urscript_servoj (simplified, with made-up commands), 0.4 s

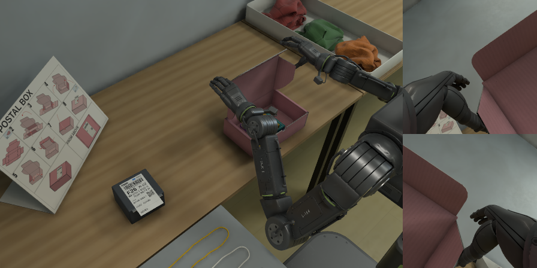R joints 19 36 -30 124 -16 -47 60, 572 -154 221, 78 17 -60, 62 -2 79, 81, tips 17 -10 103, 18 89 104, 3 90 105, -11 90 102, -23 87 86. L joints 11 17 -15 125 -7 -44 31, 570 147 220, 78 -17 -61, -62 -2 -79, 81, tips 16 8 104, 18 -89 104, 3 -90 105, -11 -90 102, -24 -88 86. Torso joints 695. Base. Camera -98 827 1076, 51 -44 -74, -65 -76 1
right: servoj([0.3316, 0.6346, -0.5152, 2.1716, -0.2802, -0.8143, 1.0416])
right: rq_move(0)
right: set_thumb([0.017, -0.010, 0.103])
right: set_index([0.018, 0.089, 0.104])
right: set_middle([0.003, 0.090, 0.105])
right: set_ring([-0.011, 0.090, 0.102])
right: set_little([-0.023, 0.087, 0.086])
left: servoj([0.1864, 0.2906, -0.2606, 2.1769, -0.1263, -0.7623, 0.5416])
left: rq_move(0)
left: set_thumb([0.016, 0.008, 0.104])
left: set_index([0.018, -0.089, 0.104])
left: set_middle([0.003, -0.090, 0.105])
left: set_ring([-0.011, -0.090, 0.102])
left: set_little([-0.024, -0.088, 0.086])
set_torso([0.695])
set_base([0.000, 0.000, 0.0000])

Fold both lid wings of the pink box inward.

right: servoj([0.3584, 0.6154, -0.5373, 2.1913, -0.2071, -0.8884, 1.0274])
right: set_thumb([0.021, -0.009, 0.103])
right: set_index([0.018, 0.090, 0.104])
right: set_little([-0.024, 0.088, 0.086])
left: servoj([0.2030, 0.2649, -0.2786, 2.1953, -0.0925, -0.8504, 0.5495])
left: set_thumb([0.021, 0.008, 0.103])
